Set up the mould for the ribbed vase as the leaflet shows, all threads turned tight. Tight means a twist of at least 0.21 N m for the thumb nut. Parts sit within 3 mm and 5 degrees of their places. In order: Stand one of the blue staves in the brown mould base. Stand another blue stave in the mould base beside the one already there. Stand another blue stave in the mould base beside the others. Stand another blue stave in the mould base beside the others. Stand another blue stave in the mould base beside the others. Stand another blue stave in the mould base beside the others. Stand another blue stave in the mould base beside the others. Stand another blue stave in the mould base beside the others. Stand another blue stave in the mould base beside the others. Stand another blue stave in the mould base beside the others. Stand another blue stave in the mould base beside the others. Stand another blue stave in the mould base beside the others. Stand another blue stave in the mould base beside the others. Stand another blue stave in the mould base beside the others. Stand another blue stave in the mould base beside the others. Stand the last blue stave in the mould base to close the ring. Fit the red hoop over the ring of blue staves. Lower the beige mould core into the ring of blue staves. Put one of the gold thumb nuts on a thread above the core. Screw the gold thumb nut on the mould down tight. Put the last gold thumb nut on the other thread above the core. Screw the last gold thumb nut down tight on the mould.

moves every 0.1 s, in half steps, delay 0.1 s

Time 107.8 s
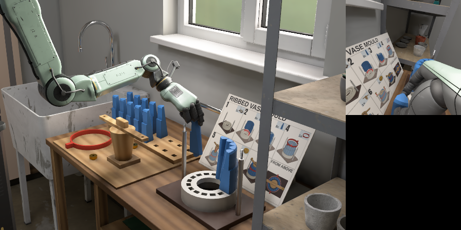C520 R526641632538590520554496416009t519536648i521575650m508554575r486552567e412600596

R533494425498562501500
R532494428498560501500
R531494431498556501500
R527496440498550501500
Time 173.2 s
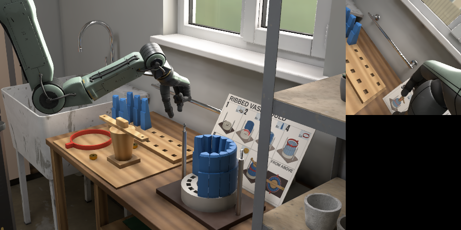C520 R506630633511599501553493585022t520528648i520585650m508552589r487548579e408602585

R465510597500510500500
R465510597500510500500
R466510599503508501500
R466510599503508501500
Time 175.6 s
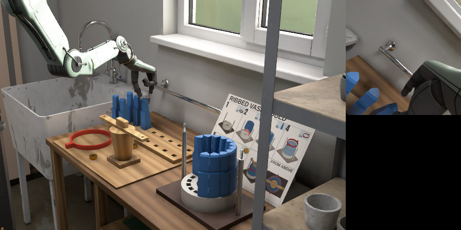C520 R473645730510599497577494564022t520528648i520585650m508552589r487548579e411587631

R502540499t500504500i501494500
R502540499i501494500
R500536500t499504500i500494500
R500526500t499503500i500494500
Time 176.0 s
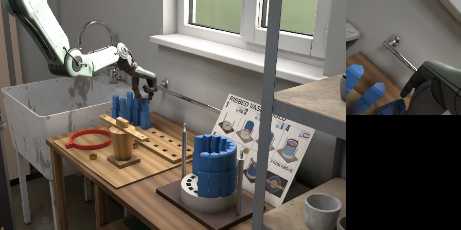C520 R473653730510599497577494564016t520531648i521580650m508552589r487548579e411587631

R499514498t500503500i501494500
Rt500504500i501493500
R499502498t501503499i501495498
Rt501511497i501488496m500500497r500501498
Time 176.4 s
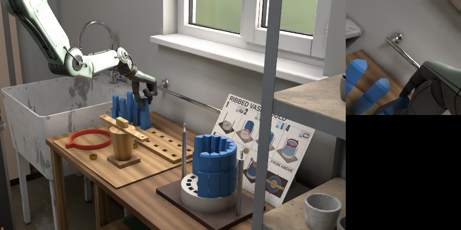C520 R473656730510599497577494564012t519533649i521575651m508553589r487548579e412586632

Rt502518495i503482493m500500496r500500496
Rt502520494i503480493
Rm500500496r500500497
R500500500m500500496r500500497
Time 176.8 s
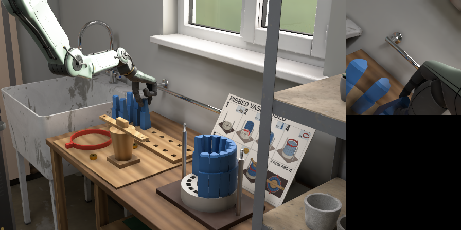C520 R473657730510599497577494564010t519534648i521574650m508553586r487548576e412586632

Rm500500496r500500497
R500498500m500500496r500501497
R500490500m500500496r500501497
R500480500
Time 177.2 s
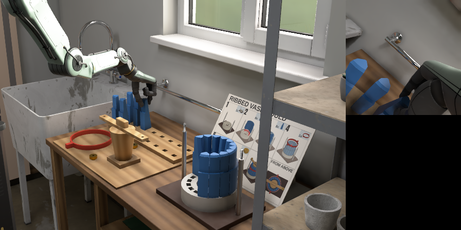C520 R473657730510599497577494564010t519534648i521574650m508553581r487549572e412586632

R500472500m500500497r500501497
R500470500
R501470495m500501498r500501498
R505474488
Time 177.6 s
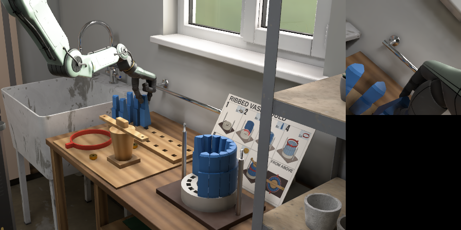C520 R473652730510599497577494564010t519534648i521574650m508553577r487550569e411587631

R508480470r500501499
R511486447
R515488426
R519490410502500499500
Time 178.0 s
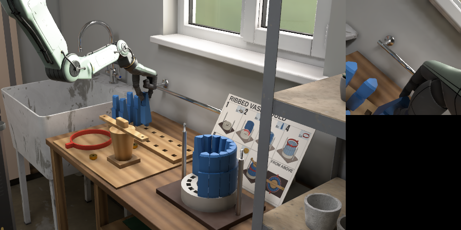C520 R474647724510599497577494564010t519534648i521574650m508554576r487551568e410591625

R521492402
R521494397500502500500
R522494399
R522496399
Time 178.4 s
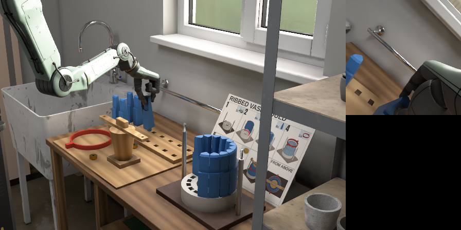C520 R478645702511599499577492563010t519534648i521574650m508554576r487551568e406598608

R522496396499500498500
R522494396
R522494399
R522494399
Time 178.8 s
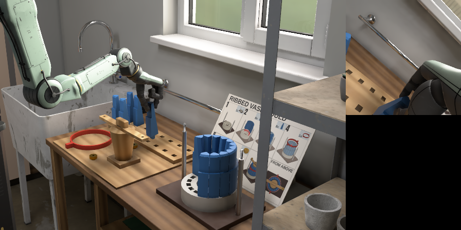C520 R483644680512599499577492563010t519534648i521574650m508554576r487551568e400602593

R521496397
R522496396499500498500
R522494399
R522494399
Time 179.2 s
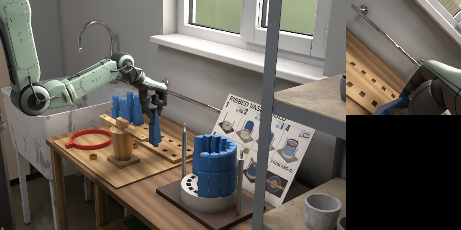C520 R488643657512599499577491563010t519534648i521574650m508554576r487551568e393604583

R521494397
R521496397500500500500
R522496399500498500500
R523494398
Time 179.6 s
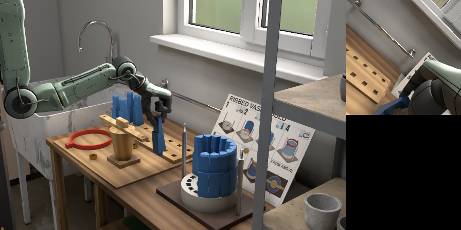C520 R492642634512599500577490564010t519534648i521574650m508554576r487551568e386604579

R524494400497498499500
R527496400
R533496402498498501500
R540496402497498502500
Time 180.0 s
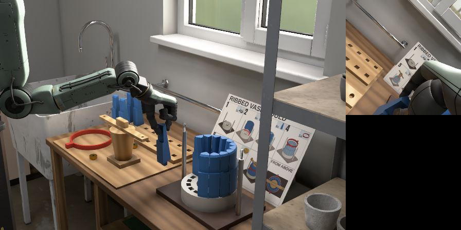C520 R497641611513599500575490565010t519534648i521574650m508554576r487551568e386604580

R546496405497498502500
R552496411497496502500
R558496417
R558496424498498501500t503520495
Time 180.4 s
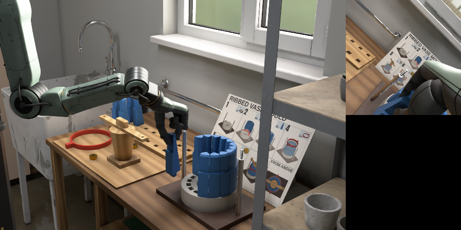C520 R507640590512599500574491567010t519534648i521574650m508554576r487551568e397603578

R551498437497498502500
R543498451
R533498465497498499500
R524498477
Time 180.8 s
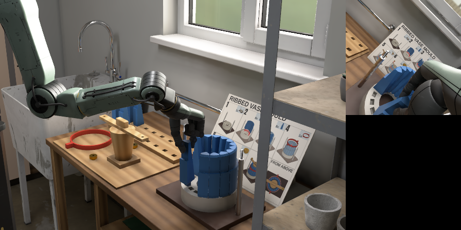C520 R518640576511599499573493568010t520534648i521574650m508554576r487551568e411601574

R514500485
R510498489
hold
hold
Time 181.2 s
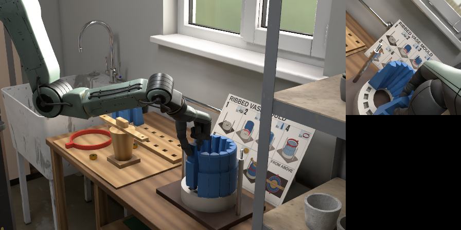C520 R522640572511599498572493569010t520534648i521574650m508554576r487551568e416600572

hold
hold
R504500500498494501500
R511502498497490502500
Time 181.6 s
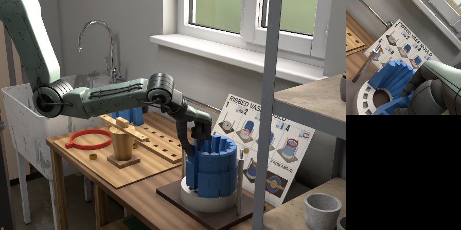C520 R522640572511599498572493569010t520534648i521574650m508554576r487551568e416600572

R513504499497488502500
R512504500498490501500
R505506501498494501500
R500506500
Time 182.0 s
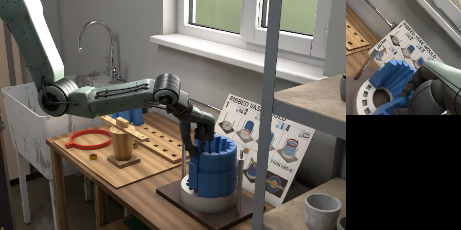C520 R524641571510599497566496575010t520534648i521574650m508554576r487551568e420598571

R497508499
R499510498
R500510500
R500508500
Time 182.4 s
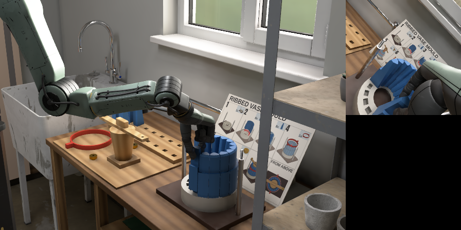C520 R524643571510599496566496575010t520534648i521574650m508554576r487551568e421598570

hold
R500500500
hold
hold
R500504500
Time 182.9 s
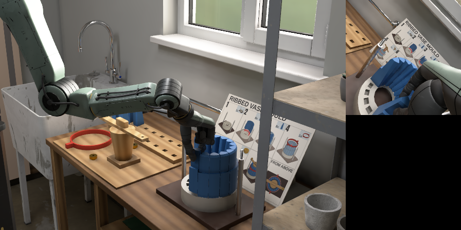C520 R524644571510599496566496575010t520534649i521574650m508554576r487551568e420598571

R501510497503500501500t502515496i502486496
R501510497t501505499i501495499
R500504500t500499500i500500499
Ri500500499
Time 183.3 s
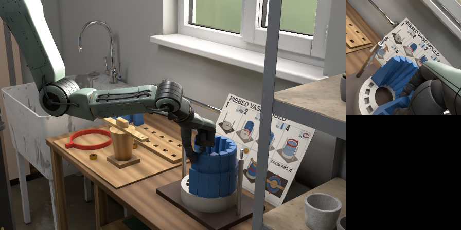C520 R525646571510599498566495575011t520534649i521575650m508554576r487551568e421598570

R498498501t500499500i500501500
R500486500
R500472500t500497500i500502500
R500464500t500494500i499507500m500499503r500499503
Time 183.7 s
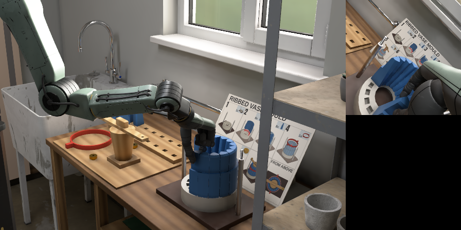C520 R525645571510599498566495575014t520532649i521576650m508554576r487551568e421598570

R498464504i499508500m500500505r500498507
R490464515t500498500m500498509r500497508
R479466531m500499509r500498507
R466470553500502500500m499500507r500499505
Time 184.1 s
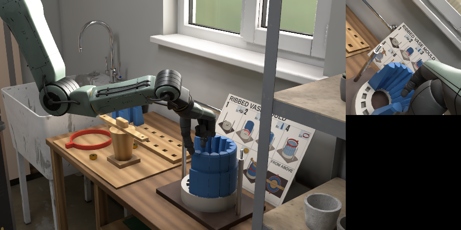C520 R524637572510599498566495575022t519527649i520584650m508553581r487549574e421598571

R456474570m499500503
R448482582500502500500m500500502r500500502
R447486587m500500502
R447490591502502499500
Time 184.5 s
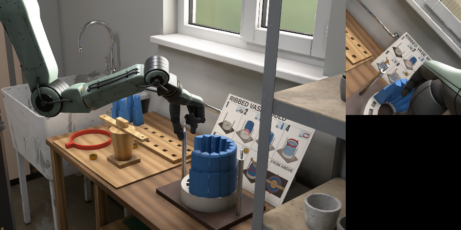C520 R515631587510599497567495574022t520527649i520585650m508552588r487548579e412601576

R447494591503502501500
R447498591503502501500
R451498594
R451502594502502499500
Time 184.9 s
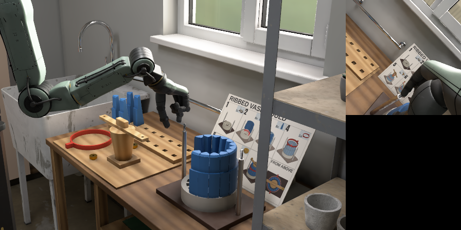C520 R503629607510599497568495573022t520527649i520585650m508552589r487548579e400603580

R452504596503504501500
R454506595
R454508595500502500500
R455508596502502499500
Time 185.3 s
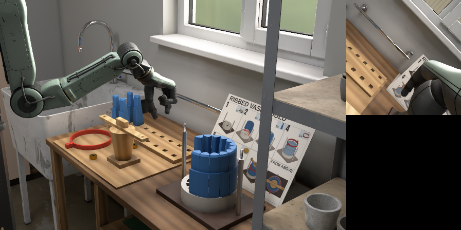C520 R493630629510599497570495571022t520527649i520585650m508552589r487548579e392604581

R455510596502502499500
R455510596503502501500
R457510597503502501500
R456510595
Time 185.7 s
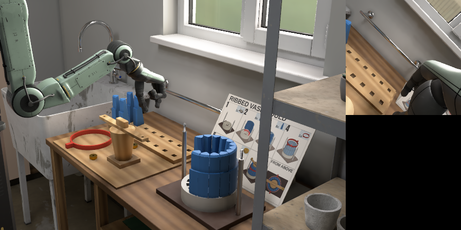C520 R483632650511599497571494570022t520527649i520585650m508552589r487548579e391604582

R456510595502502499500
R457510597502504499500
R455510596
R455510596501502502500
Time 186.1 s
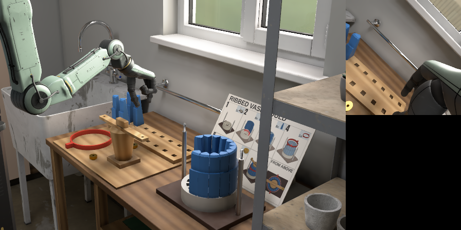C520 R474635672511599497573494568022t520527649i520585650m508552589r487548579e394603587

R456510595501502502500
R458510594503502501500
R456510595503502501500
R456510595500502500500
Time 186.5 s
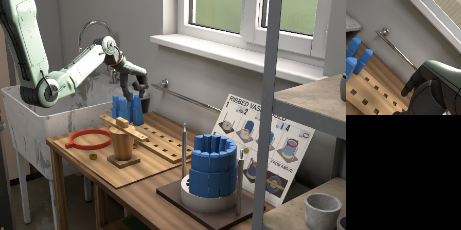C520 R464637693511599497574494567022t520527649i520585650m508552589r487548579e398602598

R457512597500502500500
R458514594503504501500
R459514589
R465514574
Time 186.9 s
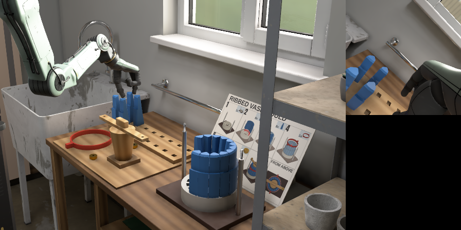C520 R455640715510599497576494565022t520527649i520585650m508552589r487548579e400597613

R473516560
R481520539500502500500
R490520522
R496512509
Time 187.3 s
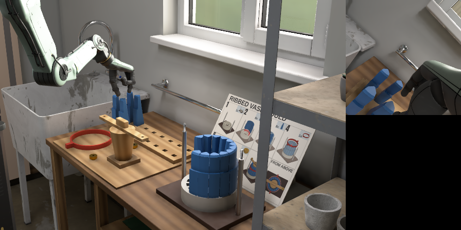C520 R449644728510599497577494564022t520527649i520585650m508552589r487548579e400593624

hold
hold
hold
R502516499
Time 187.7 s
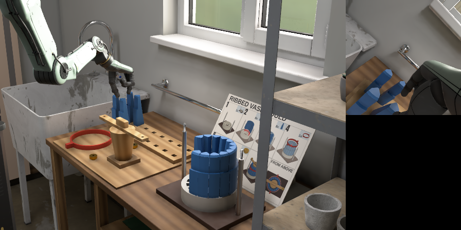C520 R448645730510599497577494564022t520527649i520585650m508552589r487548579e400592625

R502532499503498501500t500502500i500498500
R502540499t500505500i500495500
R501540497500500500500t500505500i500495500
R500534500t500505500i501494500
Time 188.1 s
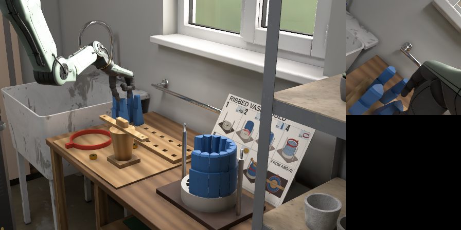C520 R448651730510599498576494564019t520529649i520583650m508552589r487548579e400593625

R500526500t500504500i501494500
R500514500t500504500i501494500
Rt500501500i500497500
Rt500507498i500493498m500500499r500501499
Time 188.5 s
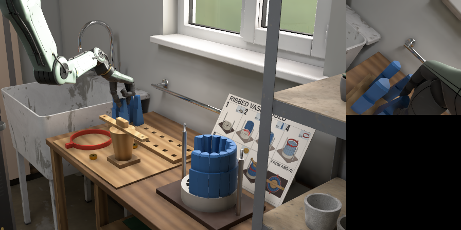C520 R448657730510599498577494564011t520534649i521577651m508552590r487548579e400592625

Rt501515496i502486495m500500496r500500497
Rt502520494i503480493r500500496
Rm500500496
Rt502520494i503481494m500500496r500500497
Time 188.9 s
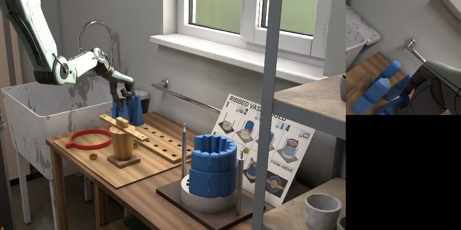C520 R448657730510599498577494564009t519535648i521575650m508552586r487548577e400592625

Rm500500496r500500497
Rm500500496r500500497
R500498500m500500496r500501497
R500490500m500500496r500501497
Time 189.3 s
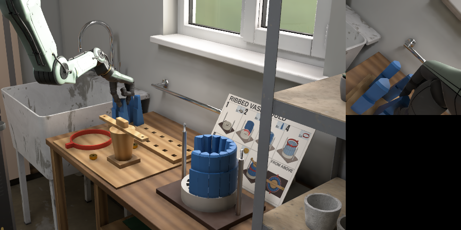C520 R448657730510599498577494564009t519536648i521575650m508553582r487548573e400592625

R500480500
R500472500m500501497r500501497
R499470498
R501470495
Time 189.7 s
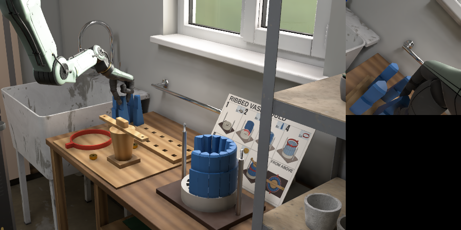C520 R448653730510599498577494564009t519536648i521575650m508553577r487549570e400593625

R505474488m500501499r500502499
R515480470500502500500
R524486451500504500500
R532488432502504499500
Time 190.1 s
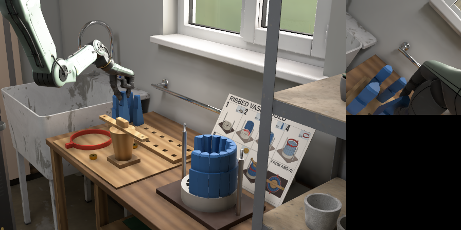C520 R450648726510599498577493564010t519536648i521575650m508554576r487552567e400594622

R537490418501504497500
R541490408499506498500
R545492406499506498500
R545494406499506498500
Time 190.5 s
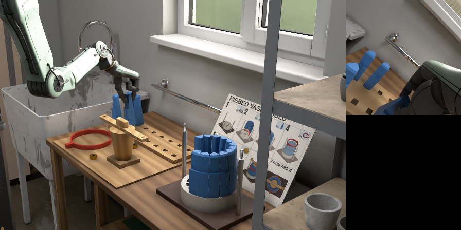C520 R458645709511599498579492561010t519536648i521575650m508554576r487552567e399599608

R545494406499506498500
R545492406499506498500
R544492405499506498500
R542494406499506498500
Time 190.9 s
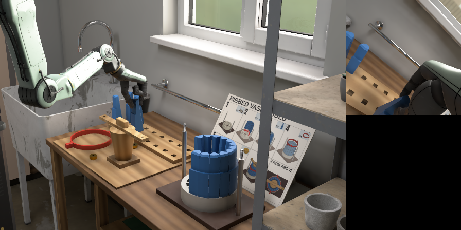C520 R467644688512599498581491557010t519536648i521575650m508554576r487552567e396602594

R543494407499506498500
R545494406499506498500
R544494405499506498500
R542494406499504498500
